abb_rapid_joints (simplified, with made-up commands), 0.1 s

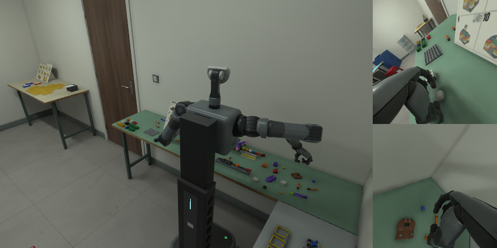R joints 52 85 -76 96 -128 73 -67, 497 -457 923, 0 1 -100, 25 -97 -1, 13, tips 17 26 108, 26 67 109, 6 44 75, -13 40 67. L joints -14 28 13 84 -6 -73 88, 323 639 792, 1 -2 -100, 12 -99 2, 18, tips 18 -23 108, 26 -70 109, 6 -44 75, -13 -40 66. Torso joints 758. Base. Camera -989 -595 1889, 70 54 -46, 61 -80 0
T_ROB_R: MoveAbsJ [52.0,84.7,-76.3,95.8,-128.1,72.8,-66.9], v10, fine, tool0;
T_ROB_R: g_MoveTo 13.1;
T_ROB_R: Set_thumb [16.9,25.7,107.6];
T_ROB_R: Set_index [25.8,66.9,108.8];
T_ROB_R: Set_middle [5.6,43.7,74.8];
T_ROB_R: Set_ring [-13.1,40.4,66.5];
T_ROB_L: MoveAbsJ [-14.4,28.4,12.9,83.7,-5.5,-72.5,88.1], v10, fine, tool0;
T_ROB_L: g_MoveTo 17.9;
T_ROB_L: Set_thumb [17.6,-22.7,107.7];
T_ROB_L: Set_index [26.1,-70.3,109.1];
T_ROB_L: Set_middle [5.6,-43.8,74.6];
T_ROB_L: Set_ring [-13.1,-40.4,66.3];
Set_torso [757.8];
Set_base [0.0,0.0,0.0];

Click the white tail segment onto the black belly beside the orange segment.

T_ROB_R: MoveAbsJ [52.0,84.6,-76.3,95.8,-128.2,72.8,-66.8], v10, fine, tool0;
T_ROB_R: g_MoveTo 13.3;
T_ROB_R: Set_thumb [16.9,25.5,107.6];
T_ROB_R: Set_index [25.7,67.0,108.7];
T_ROB_R: Set_middle [5.6,43.9,74.5];
T_ROB_R: Set_ring [-13.2,40.6,66.8];
T_ROB_L: MoveAbsJ [-14.6,28.4,13.3,84.8,-5.3,-73.5,87.8], v50, fine, tool0;
T_ROB_L: g_MoveTo 18.9;
T_ROB_L: Set_thumb [17.6,-21.7,107.7];
T_ROB_L: Set_index [26.7,-70.1,109.1];
T_ROB_L: Set_middle [5.6,-43.7,75.2];
T_ROB_L: Set_ring [-13.2,-40.4,66.5];
